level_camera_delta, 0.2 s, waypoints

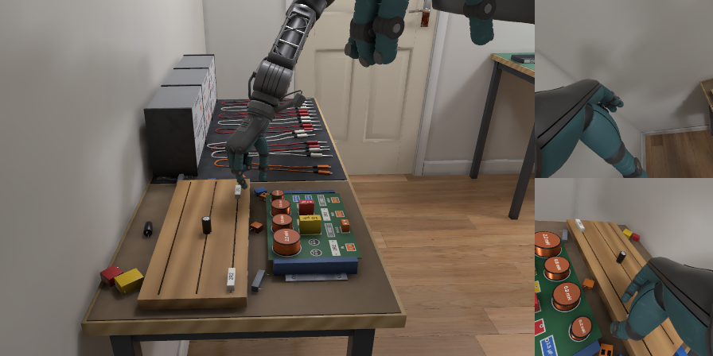R -37 440 857, 12 99 -9, -76 3 -64, 20, tips 15 22 124, 15 71 126, 7 43 74, -10 40 66. L 118 55 339, 0 100 0, 90 0 43, 96, tips 15 12 123, 21 -106 124, 4 -106 125, -13 -107 122. Base. Camera 514, 0 45 89, 100 1 0

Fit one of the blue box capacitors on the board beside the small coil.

R475503526506518504496t500502500i500499500m500500499r500500501 L500500500 B500500500
